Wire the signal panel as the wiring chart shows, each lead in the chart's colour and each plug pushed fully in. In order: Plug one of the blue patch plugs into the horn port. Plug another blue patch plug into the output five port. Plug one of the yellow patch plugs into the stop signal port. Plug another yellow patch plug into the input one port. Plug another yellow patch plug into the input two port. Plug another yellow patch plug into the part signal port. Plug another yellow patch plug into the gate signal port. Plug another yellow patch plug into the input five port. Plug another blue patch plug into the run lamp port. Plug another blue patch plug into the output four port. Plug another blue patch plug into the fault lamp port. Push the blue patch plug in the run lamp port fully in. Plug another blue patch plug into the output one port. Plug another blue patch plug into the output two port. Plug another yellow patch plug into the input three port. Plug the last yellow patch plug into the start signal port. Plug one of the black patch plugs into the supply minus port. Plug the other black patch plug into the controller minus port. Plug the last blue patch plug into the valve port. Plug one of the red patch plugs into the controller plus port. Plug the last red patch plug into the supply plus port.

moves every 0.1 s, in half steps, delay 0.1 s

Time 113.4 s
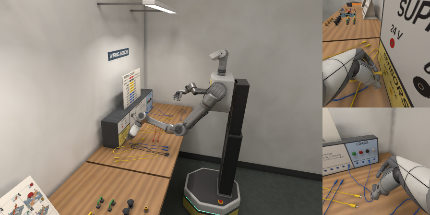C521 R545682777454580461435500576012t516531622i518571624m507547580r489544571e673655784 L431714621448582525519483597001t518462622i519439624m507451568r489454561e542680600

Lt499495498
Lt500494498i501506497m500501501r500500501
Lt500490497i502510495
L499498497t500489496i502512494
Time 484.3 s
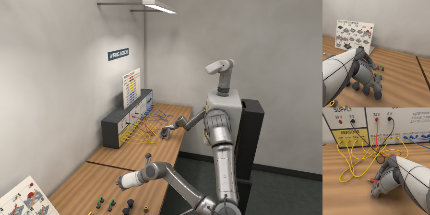C521 R509727645466580450417500556000t518538621i519561623m507547573r489544564e623646665 L458682456480580556594500534012t517469622i518429623m507454580r489457571e565661389

hold
Rt500504499m500501497r500501498
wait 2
R501486498
R502474494
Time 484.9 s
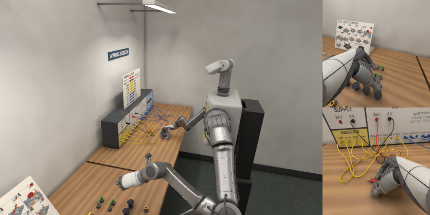C521 R509727645466580450417500556001t518538622i519561623m507548569r489546562e622645666 L458682456480580556594500534012t517469622i518429623m507454580r489457571e565662389

R504462478500504500500
R507456453500512500500e496466516
R508458422498524499500t500505499i501496499r500501499
R506458398497534497500t500506498i501495498m500501499
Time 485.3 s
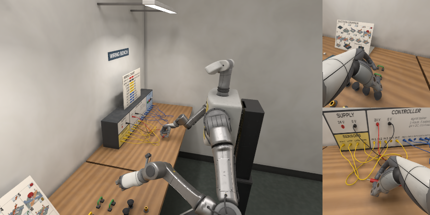C521 R509718638463580453422500562001t518538622i519561623m507548569r489546561e622639668 L458682456480580556594500534012t517469622i518429623m507454580r489457571e565662389

R496458390496538494500t500507498i501493497
R483454391496540494500t500508497i501492496e449582470
R462448401497540497500t500509497i502491496e422604456
R445444413497540497500t500510496i502490495e396616440
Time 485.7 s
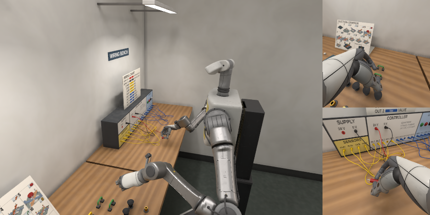C521 R507709615453580463443505582000t518539621i519561623m507549568r489547561e612655662 L458682456480580556594500534012t517469622i518429623m507454580r489457571e565662389

R430442425495540496500t500510497e372610426
R420440440495540496500t500510496e356592416
R409444464495540496500t500510496e351564419
R401448491495542496500t501510496i502490495e357538425
